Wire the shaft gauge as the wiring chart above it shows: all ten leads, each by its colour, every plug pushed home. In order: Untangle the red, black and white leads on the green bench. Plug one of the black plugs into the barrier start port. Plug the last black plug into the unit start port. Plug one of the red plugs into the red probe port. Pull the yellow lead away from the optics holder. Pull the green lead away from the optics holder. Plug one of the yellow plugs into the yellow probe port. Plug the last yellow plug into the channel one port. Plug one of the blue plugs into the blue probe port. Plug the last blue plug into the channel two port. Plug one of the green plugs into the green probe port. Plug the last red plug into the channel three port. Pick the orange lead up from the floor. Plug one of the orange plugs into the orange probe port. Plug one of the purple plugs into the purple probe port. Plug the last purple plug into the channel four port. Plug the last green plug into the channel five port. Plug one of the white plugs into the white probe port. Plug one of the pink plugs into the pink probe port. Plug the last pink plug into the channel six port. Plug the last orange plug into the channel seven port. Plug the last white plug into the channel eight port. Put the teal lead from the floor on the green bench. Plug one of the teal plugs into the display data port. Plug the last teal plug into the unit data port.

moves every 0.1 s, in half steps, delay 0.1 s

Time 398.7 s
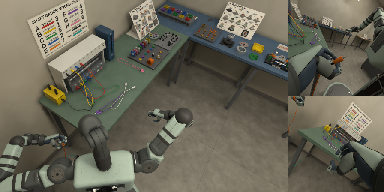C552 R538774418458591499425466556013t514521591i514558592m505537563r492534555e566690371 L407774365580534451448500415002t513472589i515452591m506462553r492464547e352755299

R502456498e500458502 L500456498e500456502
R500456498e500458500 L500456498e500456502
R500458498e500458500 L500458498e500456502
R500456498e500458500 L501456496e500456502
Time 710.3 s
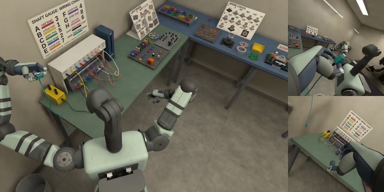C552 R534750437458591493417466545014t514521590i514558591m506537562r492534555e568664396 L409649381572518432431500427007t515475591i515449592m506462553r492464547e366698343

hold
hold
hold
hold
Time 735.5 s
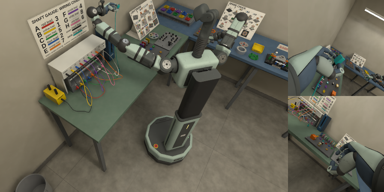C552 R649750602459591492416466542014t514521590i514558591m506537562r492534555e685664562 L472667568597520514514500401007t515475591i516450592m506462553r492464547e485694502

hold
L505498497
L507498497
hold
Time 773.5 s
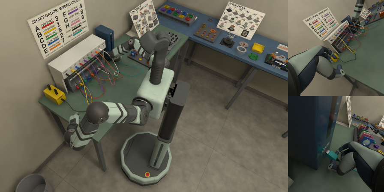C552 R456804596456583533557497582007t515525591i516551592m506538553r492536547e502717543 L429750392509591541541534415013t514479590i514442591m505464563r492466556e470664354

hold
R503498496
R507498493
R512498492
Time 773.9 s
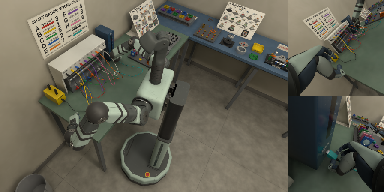C552 R456804595456583533557497582006t515525591i516551592m506538553r492536547e502716544 L429750392509591541541534415013t514479590i514442591m505464563r492466556e470664354

R516498493
hold
hold
hold
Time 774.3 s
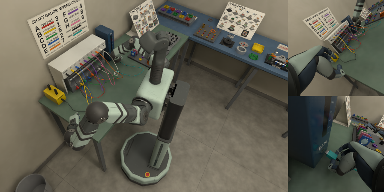C552 R458804594456583533557497582006t515525591i516551592m506538553r492536547e503716545 L429750392509591541541534415013t514479590i514442591m505464563r492466556e470664354

hold
R500498500498494498500
R500496502497490495500
R497496504
R493496505498498500500
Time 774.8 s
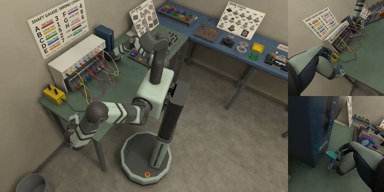C552 R457804595456585530553497584006t515525591i516551592m506538553r492536547e504715545 L429750392509591541541534415013t514479590i514442591m505464563r492466556e470664354

R493500503493500505500
R495500503491500506500
R500498502502500498500
R502498502516500489500
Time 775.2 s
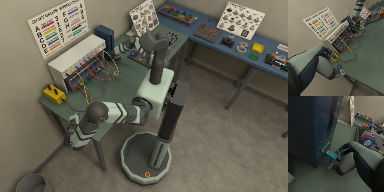C552 R456804595454585527553502584007t515525591i516551592m506538553r492536547e504715545 L429750392509591541541534415013t514479590i514442591m505464563r492466556e470664354

R500498500518500489500
hold
R500498500495500503500
R500498500488500508500
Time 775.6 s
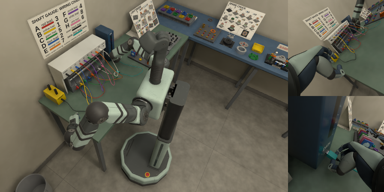C552 R456804596459584535553491584007t515525591i516551592m506538553r492536547e501716543 L429750392509591541541534415013t514479590i514442591m505464563r492466556e470664354

R500498500491500506500
hold
hold
hold
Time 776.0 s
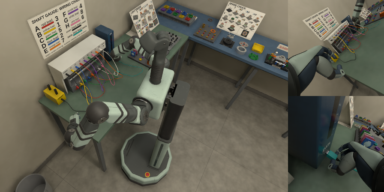C552 R456804596456585530553497585007t515525591i516551592m506538553r492536547e502715544 L429750392509591541541534415013t514479590i514442591m505464563r492466556e470664354

hold
R500494500
R500490500t503519490i503482488
R500488500i503482487
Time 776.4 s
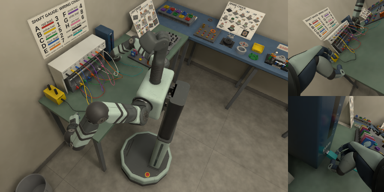C552 R455804596457585530553497585007t515525591i516551592m506538553r492536547e503715544 L429750392509591541541534415013t514479590i514442591m505464563r492466556e470664354

R498488502
R495492503
R489496504
R485498505
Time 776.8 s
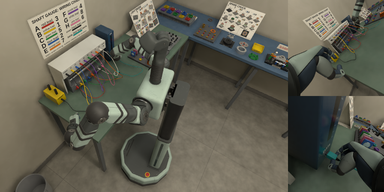C552 R455802596457585530553497585007t515525591i515551592m506538553r492536547e502715544 L429750392509591541541534415013t514479590i514442591m505464563r492466556e470664354

R478496506
R476494506
R479496504
hold
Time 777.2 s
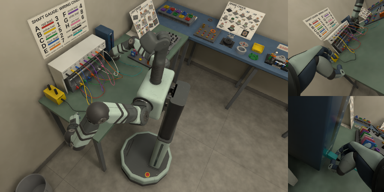C552 R453802596457585530554497584007t515525591i515551592m506538553r492536547e501716543 L429750392509591541541534415013t514479590i514442591m505464563r492466556e470664354

R485498501
hold
hold
R490498500
R494498501
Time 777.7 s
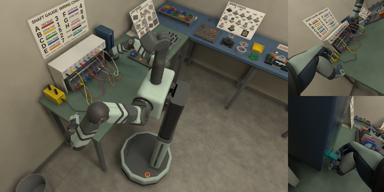C552 R453802597457585530554497584007t515525590i515551592m506538553r492536547e501716543 L429750392509591541541534415013t514479590i514442591m505464563r492466556e470665354

R498498500
R500498500
R500500500
hold
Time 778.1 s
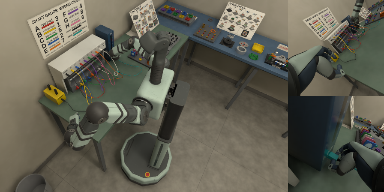C552 R453802597456585530553497585007t515525591i515551592m506538553r492536547e501715543 L429750392509591541541534415013t514479590i514442591m505464563r492466556e470664354

hold
Rt502510496i502490495
Rt499500500i500499500
Rt500499500i500501500
hold
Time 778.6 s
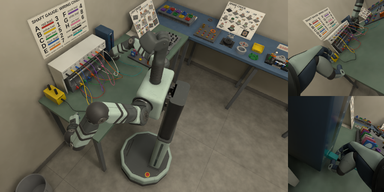C552 R453802597456585530553497584007t514525591i515552592m506538553r492536547e501715543 L429750392509591541541534415013t514479590i514442591m505464563r492466556e470664354

R500500498t500499500i500501500
Rt500498500i500501500
Rt499494500i499505499
Rt500494501i499508499m500499504r500499504
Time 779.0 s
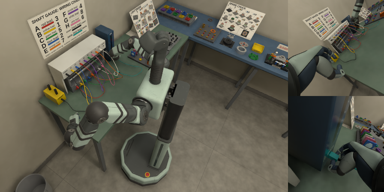C552 R453802597456585530553497585012t514522591i514555592m506538553r492536547e501715543 L429750392509591541541534415013t514479590i514442591m505464563r492466556e470664354

Rt500497500m500500505r500497505
Ri500503500m500500505r500498506
Ri500499500m500500505r500499505
Ri500499500m500499504r500500505
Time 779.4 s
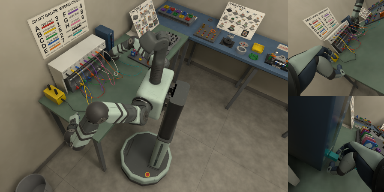C552 R453802597456585530553497585018t514518591i514561592m506537558r492533552e501715543 L429750392509591541541534415013t514479590i514442591m505464563r492466556e470664354

Rr500501505
Rm500500502
hold
hold
R508500500
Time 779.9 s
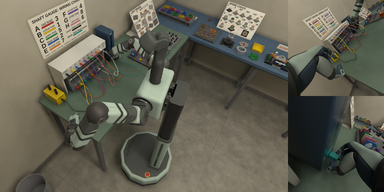C552 R453802596457585530553497584017t514519591i514560592m506537562r492534557e501715543 L429750392509591541541534415013t514479590i514442591m505464563r492466556e470664354

R513502498
R517502497500498500500r499500500
R517502495r500500499
R517502495
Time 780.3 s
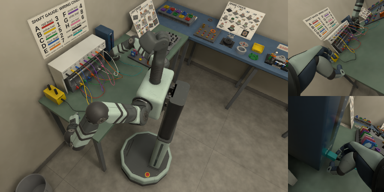C552 R454803596456585530553497585017t514519591i514560592m506537562r491534557e502715544 L429750392509591541541534415013t514479590i514442591m505464563r492466556e470664354

R515502495r500499499
hold
R504500499
hold
